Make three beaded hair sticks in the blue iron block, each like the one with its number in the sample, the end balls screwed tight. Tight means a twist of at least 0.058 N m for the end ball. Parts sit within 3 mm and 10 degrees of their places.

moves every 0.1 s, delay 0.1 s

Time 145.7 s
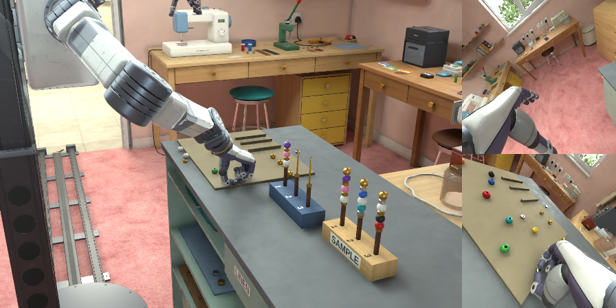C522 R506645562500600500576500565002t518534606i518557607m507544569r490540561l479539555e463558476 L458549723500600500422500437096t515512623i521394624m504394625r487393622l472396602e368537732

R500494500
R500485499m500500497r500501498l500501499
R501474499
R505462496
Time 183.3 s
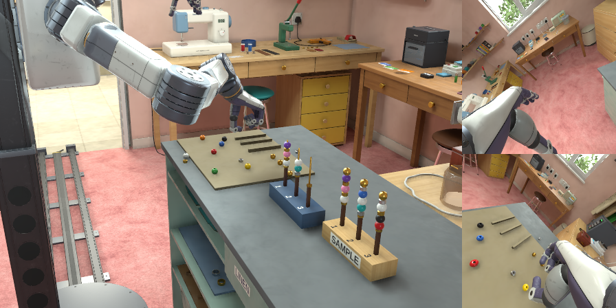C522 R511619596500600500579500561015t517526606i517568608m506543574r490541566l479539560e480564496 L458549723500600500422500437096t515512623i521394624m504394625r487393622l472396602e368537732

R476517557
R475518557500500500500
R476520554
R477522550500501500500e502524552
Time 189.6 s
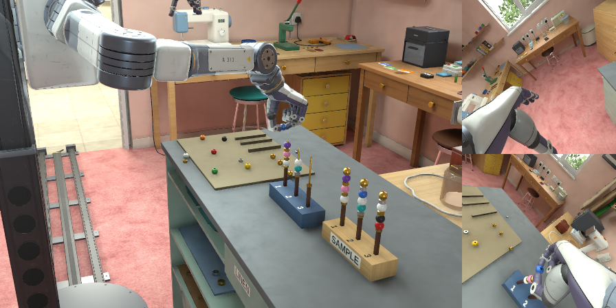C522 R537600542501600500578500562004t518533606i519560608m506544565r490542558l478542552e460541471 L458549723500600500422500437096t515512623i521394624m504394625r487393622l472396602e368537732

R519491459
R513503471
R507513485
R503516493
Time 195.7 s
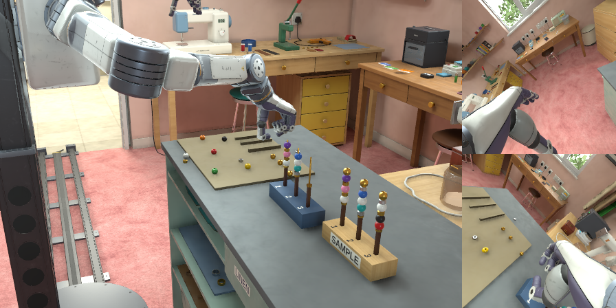C522 R529611558501600500579499562012t517527606i517566608m506543574r490540566l478539560e465547475 L458549723500600500422500437096t515512623i521394624m504394625r487393622l472396602e368537732

R477526554500501500500e525528529
R476525554500501500500
R477525554
R477526552500501500500
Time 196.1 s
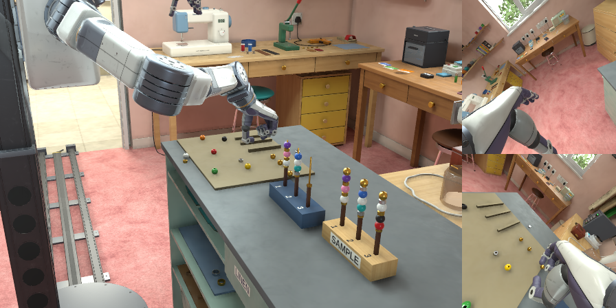C522 R520620578500600500579500561013t517527607i517567608m506543575r490540566l478539560e474558486 L458549723500600500422500437096t515512623i521394624m504394625r487393622l472396602e368537732

R479528547
R484529536
R490529523
R495525512
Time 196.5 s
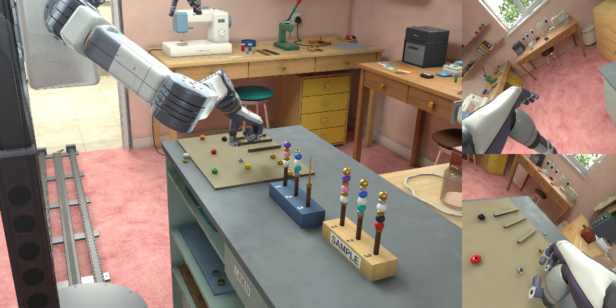C522 R512631596500600500580500560013t517527607i517567608m506543575r490540566l478539560e479570499 L458549723500600500422500437096t515512623i521394624m504394625r487393622l472396602e368537732

R497520505e500508507
R499512502
hold
hold
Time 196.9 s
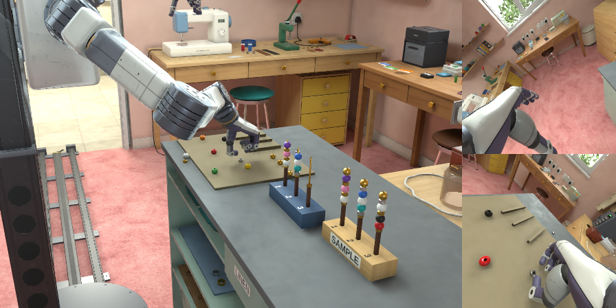C522 R510639599500600500580500560013t517527607i517567608m506543575r490540566l478539560e479575503 L458549723500600500422500437096t515512623i521394624m504394625r487393622l472396602e368537732

hold
hold
R499504499
R499508499
R499511499
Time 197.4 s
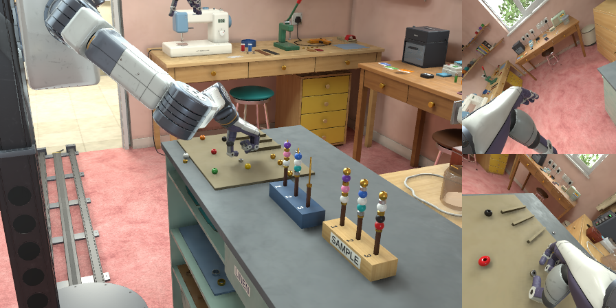C522 R510639599500600500580500560013t517527607i517567608m506543575r490540566l478539560e479575503 L458549723500600500422500437096t515512623i521394624m504394625r487393622l472396602e368537732

R500511500
R500511500
R500510500
hold
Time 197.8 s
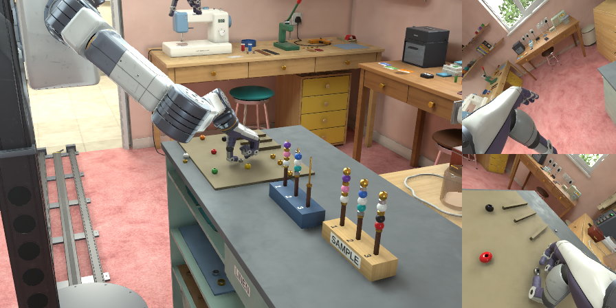C522 R510643599500600500580500560013t517527607i517567608m506543575r490540566l478539560e479577504 L458549723500600500422500437096t515512623i521394624m504394625r487393622l472396602e368537732

hold
R500501500
Rt500505500i500495501
hold
hold
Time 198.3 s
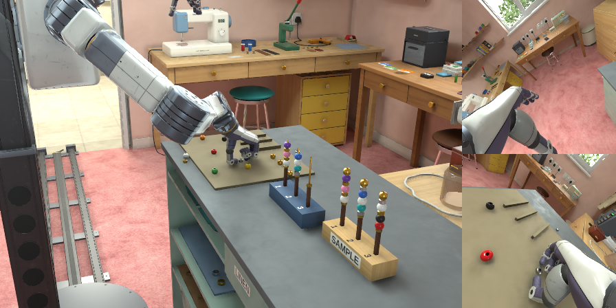C522 R510645599500600500580500560012t517528607i517566608m506543575r490540566l478539560e478577504 L458549723500600500422500437096t515512623i521394624m504394625r487393622l472396602e368537732

Rt500502500i500495500
Ri501495500
Rt500498500i501495500
Rt500496500i501495500
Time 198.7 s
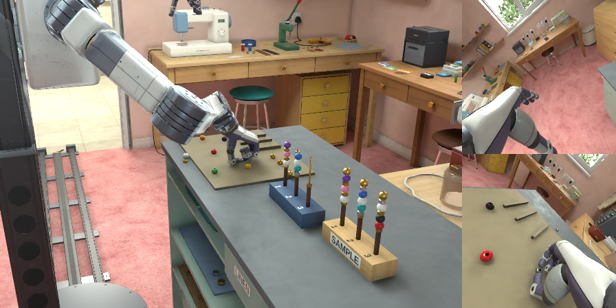C522 R510645599500600500580500560004t517532607i518560608m506543575r490540566l478539560e478577504 L458549723500600500422500437096t515512623i521394624m504394625r487393622l472396602e368537732

Rt500500499i500499499m500500499
Rt500505498i500498498m500500497r500500498l501500498
Rt501506498i500498498r500500497l501500497
Rm500500497
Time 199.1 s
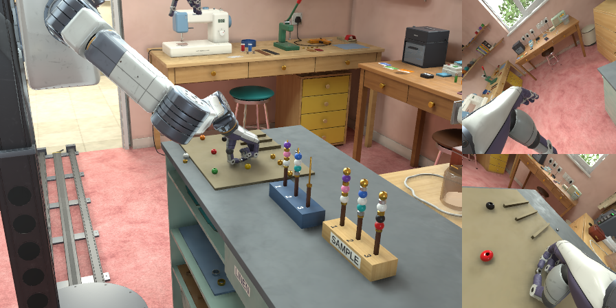C522 R510645599500600500580500560003t517531606i519557607m506543573r490540566l479539560e478577504 L458549723500600500422500437096t515512623i521394624m504394625r487393622l472396602e368537732

Rm500500497r500500497l500500497
Rm500500497r500500497
Rm500500497r500500497l500500498
Rt499501499m500500497r500500497l500501498
